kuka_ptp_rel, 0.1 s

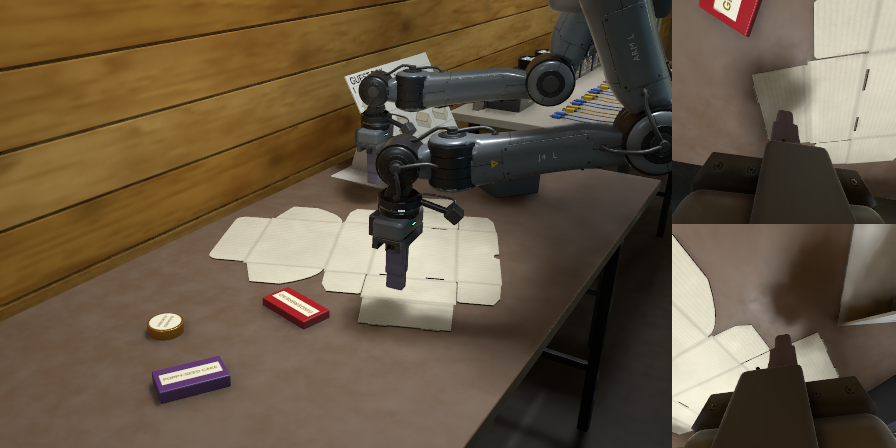R joints 11 -3 -15 77 4 -89 12, 485 -128 64, 0 0 -100, 0 -100 0, 0. L joints -30 -10 18 117 -9 -86 -12, 239 312 63, 0 0 -100, 0 -100 0, 0. Torso joints 574. Base. Camera -156 1278 611, 43 -81 -39, -88 -47 1

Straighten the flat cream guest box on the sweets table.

R: PTP_REL {A1 0.07, A2 -0.29, A3 -0.11, A4 -3.17, A5 0.03, A6 3.01, A7 0.14}
L: PTP_REL {A1 -0.14, A2 0.67, A3 -0.28, A4 -3.01, A5 0.23, A6 2.96, A7 0.30}
L: GRIP(0.4)
